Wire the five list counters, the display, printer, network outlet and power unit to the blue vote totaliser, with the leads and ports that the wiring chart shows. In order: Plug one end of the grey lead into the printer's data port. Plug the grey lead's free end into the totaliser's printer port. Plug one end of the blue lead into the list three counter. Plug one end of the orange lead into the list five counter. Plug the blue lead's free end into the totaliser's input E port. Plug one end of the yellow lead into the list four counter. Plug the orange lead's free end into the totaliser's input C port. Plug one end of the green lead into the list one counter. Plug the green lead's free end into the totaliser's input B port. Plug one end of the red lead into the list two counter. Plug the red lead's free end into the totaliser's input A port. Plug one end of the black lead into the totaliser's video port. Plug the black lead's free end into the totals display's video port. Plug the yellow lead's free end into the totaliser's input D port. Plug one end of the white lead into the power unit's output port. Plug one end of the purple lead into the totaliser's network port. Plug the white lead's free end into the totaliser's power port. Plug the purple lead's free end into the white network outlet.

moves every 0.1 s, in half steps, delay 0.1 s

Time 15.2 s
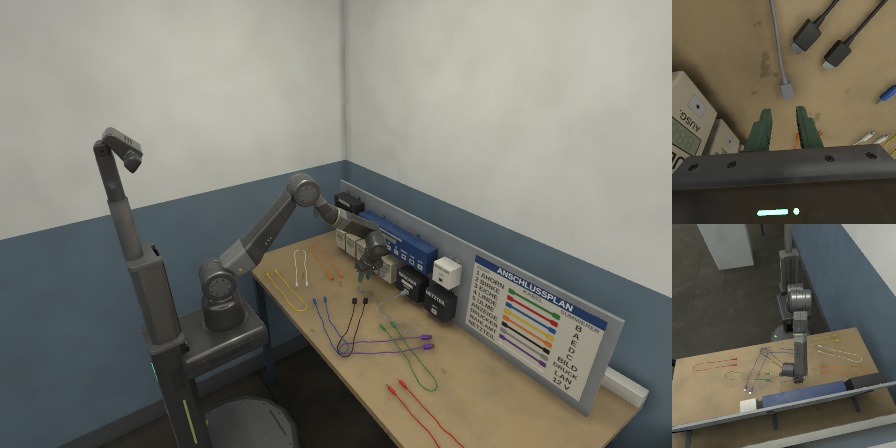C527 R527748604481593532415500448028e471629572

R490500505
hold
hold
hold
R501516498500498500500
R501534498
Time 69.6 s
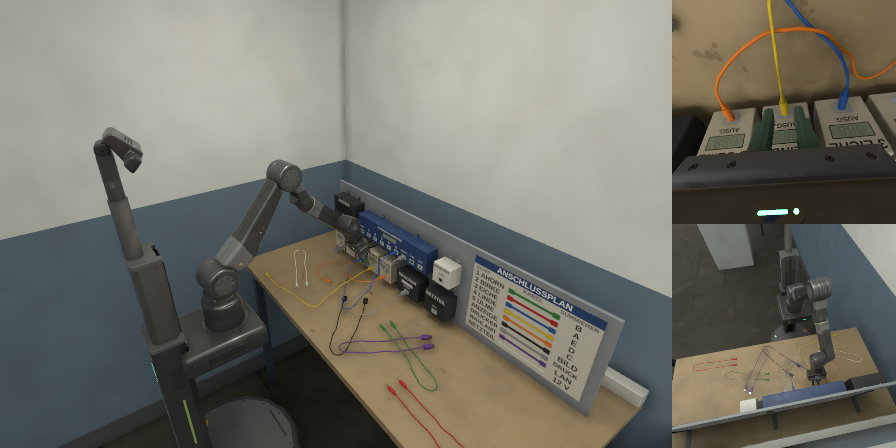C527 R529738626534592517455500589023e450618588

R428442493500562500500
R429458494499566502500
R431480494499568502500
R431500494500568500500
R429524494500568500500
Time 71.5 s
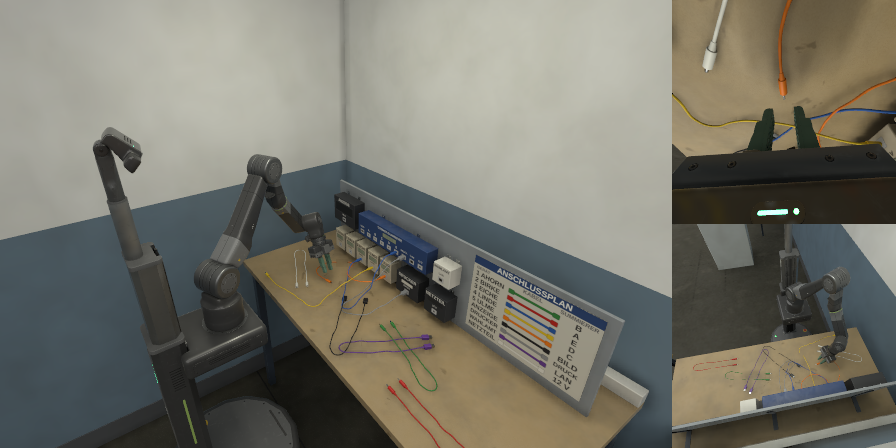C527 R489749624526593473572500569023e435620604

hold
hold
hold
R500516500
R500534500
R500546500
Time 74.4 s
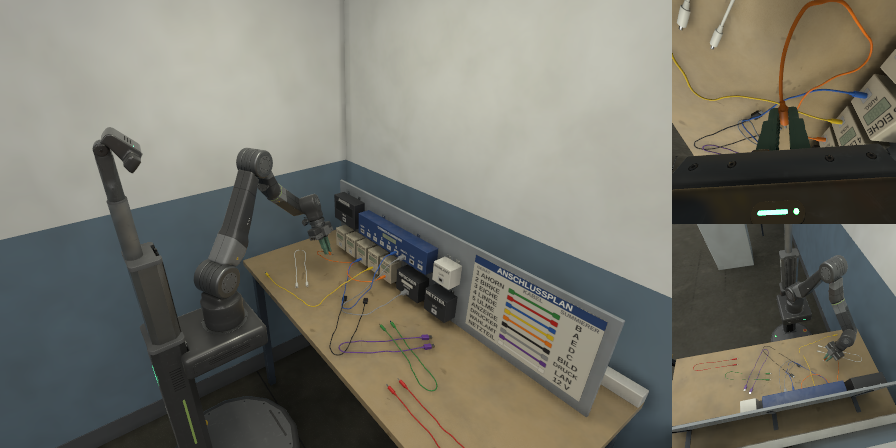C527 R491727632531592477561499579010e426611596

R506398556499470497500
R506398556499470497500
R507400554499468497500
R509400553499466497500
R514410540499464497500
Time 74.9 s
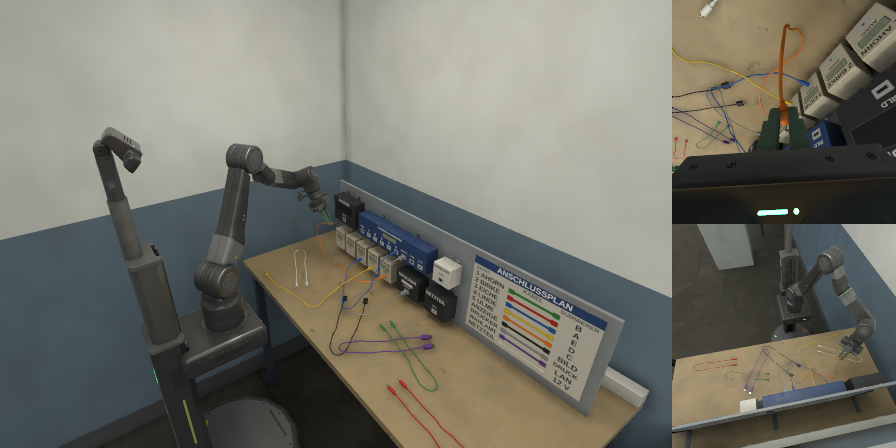C527 R493698648538591486535500594010e420605591

R522426520501464498500
R535450494501464498500
R545476468500464500500
R554502444501464503500
R559522422501466503500
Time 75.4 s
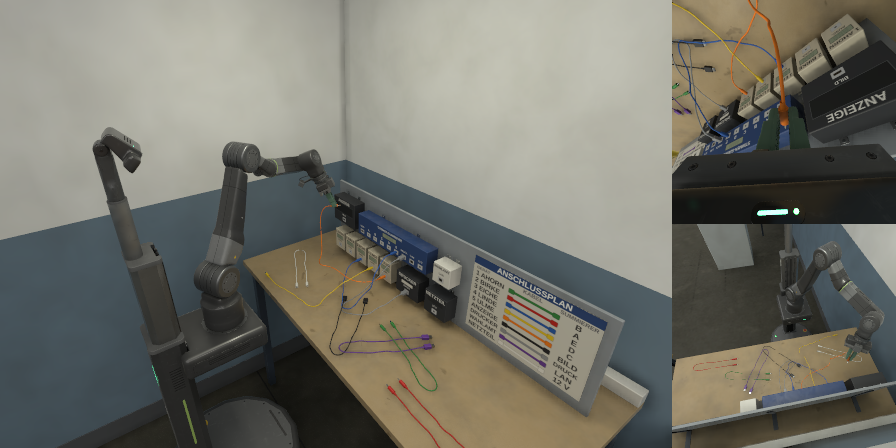C527 R501682652542591500500500600010e419602584

R560534412501466503500
R559540409499468502500
R559542409499470502500
R559542409499468504500
R560544412499470504500
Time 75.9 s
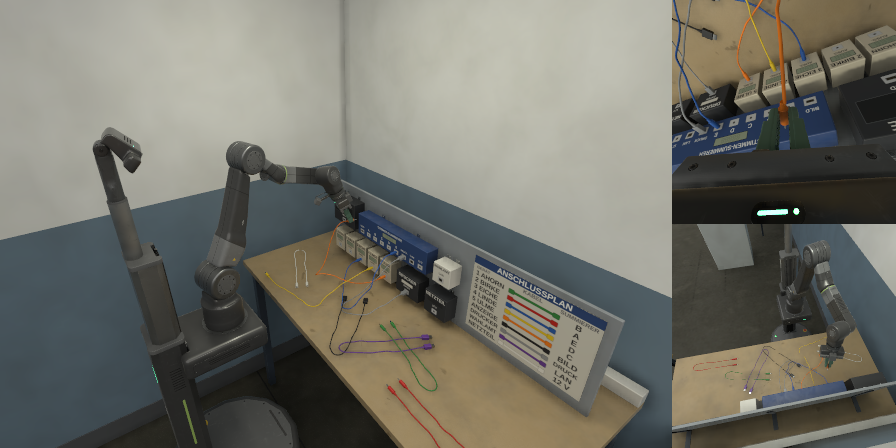C527 R517691628537592513469499595010e426600573

R561548421497472501500
R557552443497476501500
R553558476497484501500
R541554499
R529542509500498500500
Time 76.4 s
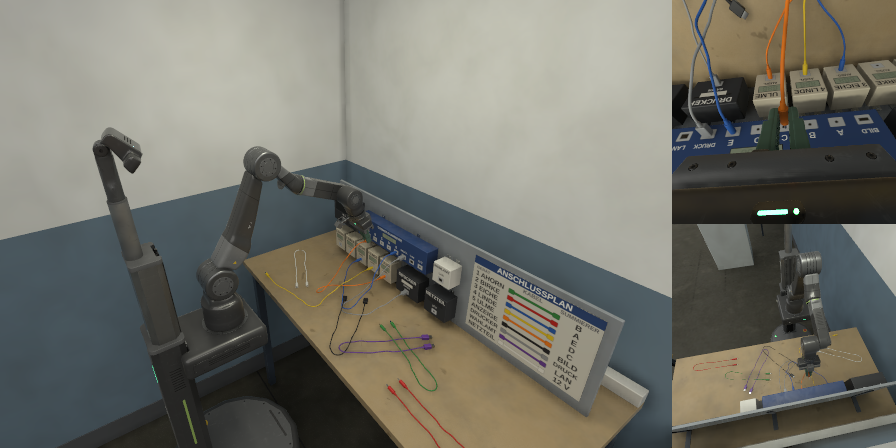C527 R535708611530593519447500585010e443607572

R513524510
R505508504
hold
R498498499
hold
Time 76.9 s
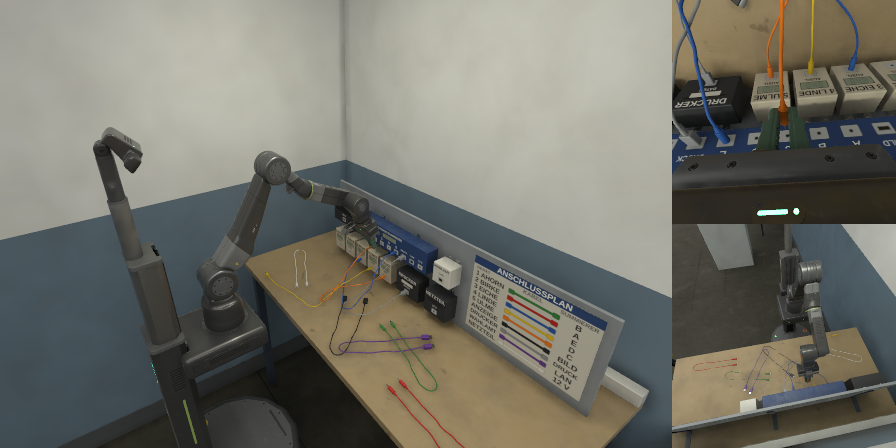C527 R538712613531593520446500584010e446609573

hold
hold
R496498500
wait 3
R507498505
R517498511500498500500
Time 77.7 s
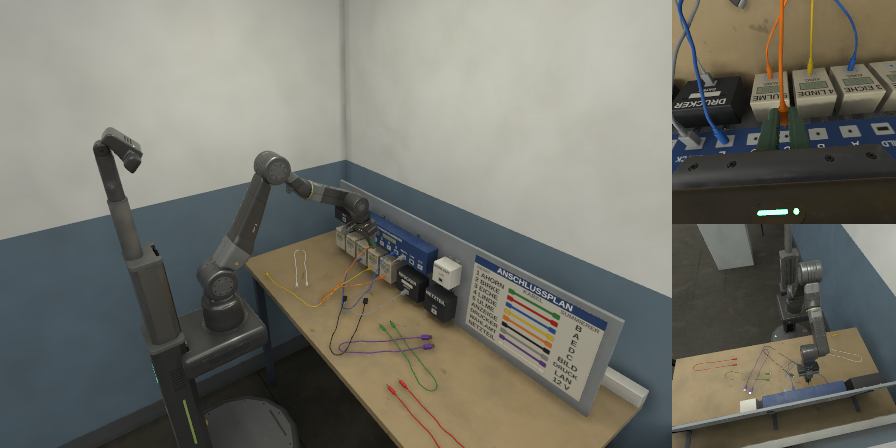C527 R538712613531593520446500584010e447609574

R520498514
R519498512
R517498511
R517498511
R518498514
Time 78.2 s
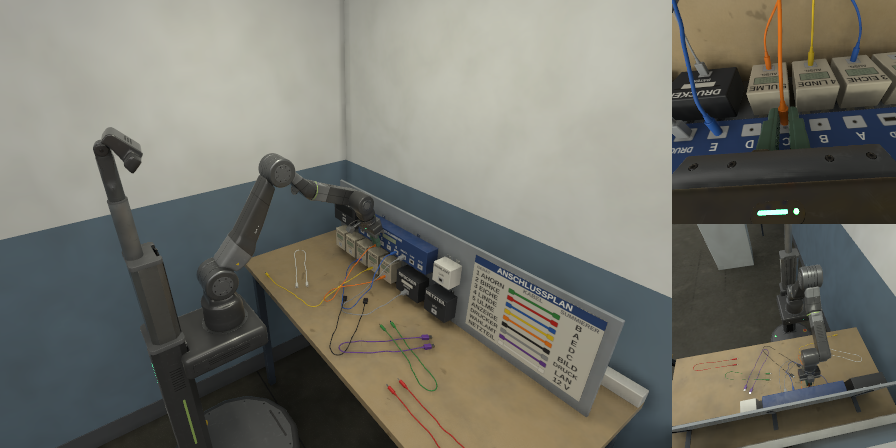C527 R544712616530593520446499584010e451613576

R518498514
R517498511501500496500
hold
hold
R501498503
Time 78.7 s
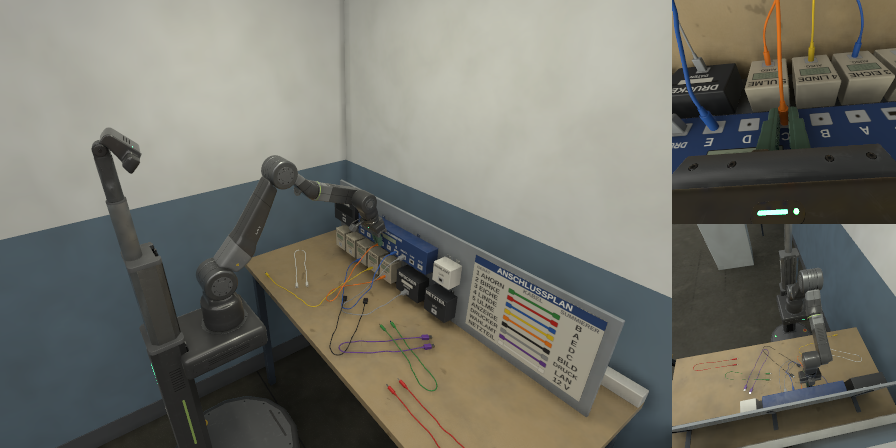C527 R545712617529594519446500584010e452614577

R496498499
R494498498
hold
hold
R494498498500500500514
hold
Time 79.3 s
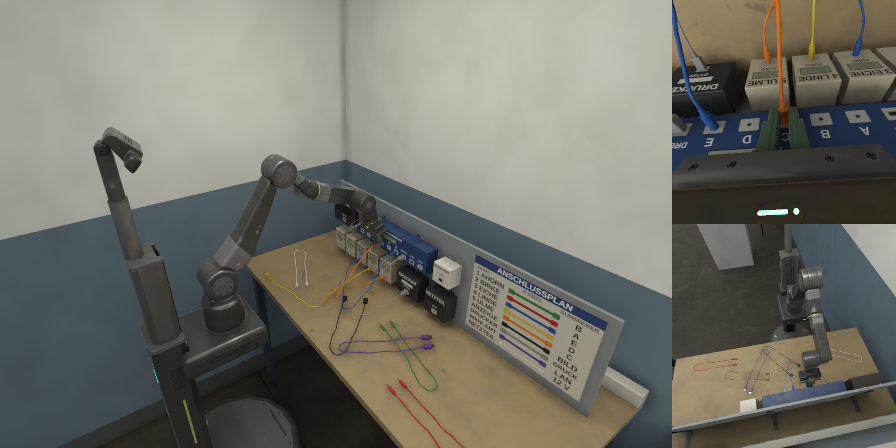C527 R545712617531593520446500584010e451613577

hold
hold
hold
R500498500
R497490497
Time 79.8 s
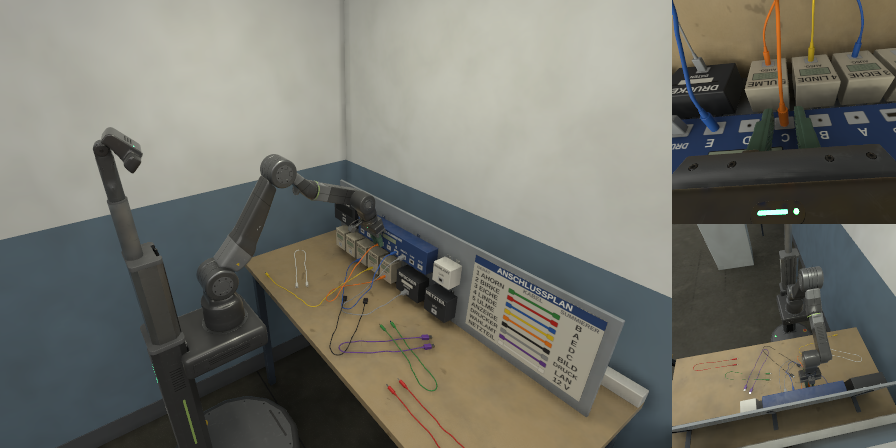C527 R545712617530593520446500584024e451613577

R488474491
R476458478500496500500
R465452458500490500500
R467466442500480500500
R481496432500472500500
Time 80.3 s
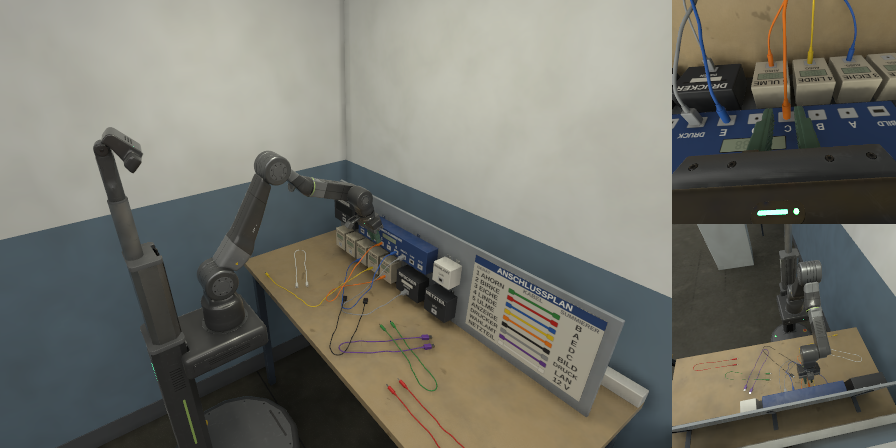C527 R540705612530593521443500582024e445608572

R496520429500466500500
R498526428500464500500
R496524428500464500500
R494524429500464500500
R497524430500464500500
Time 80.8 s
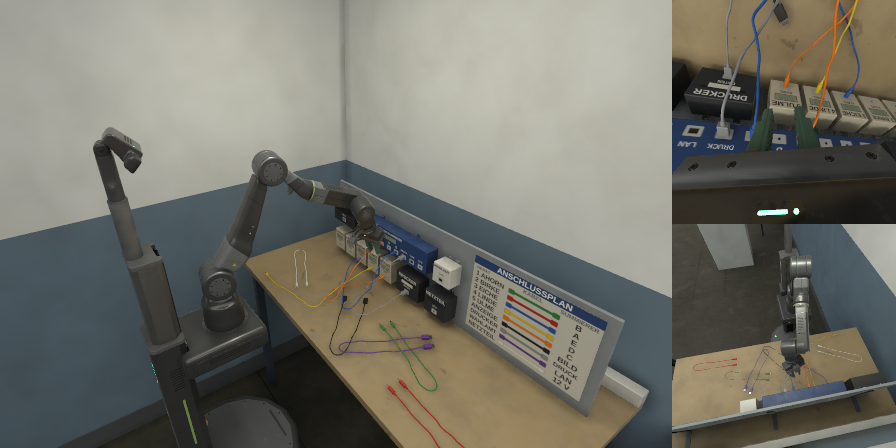C527 R538708593522593529420500560024e446605561

R501524432500464500500
R504524435500464500500
R509524439500464500500
R514526443500464500500
R519524445501464498500
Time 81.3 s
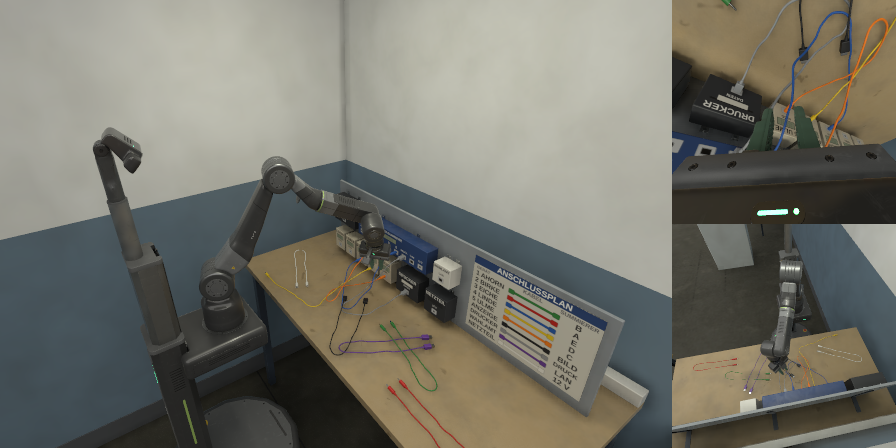C527 R539716575510593536404500529024e455609553

R521524446501464498500
R522524449500464500500
R526524450500466500500
R526526450498466499500
R524538451498464499500
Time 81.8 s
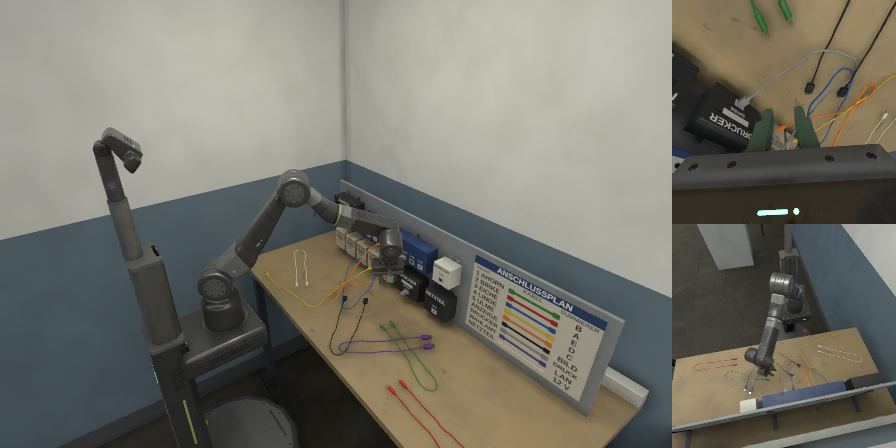C527 R545723560498593538400500495024e468619546

R525558454500466500500
R522576461500472500500
R512586475501482498500
R503576488501492498500
R500554496
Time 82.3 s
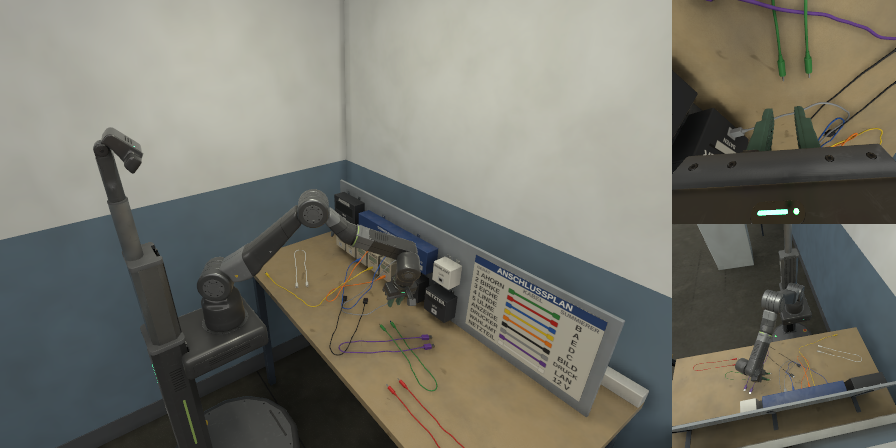C527 R552741548487593536406500467024e482635541

R498530499
R497512501
hold
hold
hold
